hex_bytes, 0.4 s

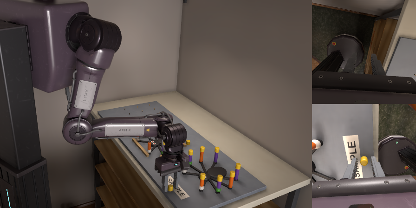R 81 714 900, 0 100 0, -88 0 -48, 34. L -381 608 1416, 0 100 0, 84 0 54, 34. Base. Camera 745, 2 40 91, 100 -4 0

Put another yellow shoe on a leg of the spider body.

807801809800800800FFF800800800800800800AFE800800800
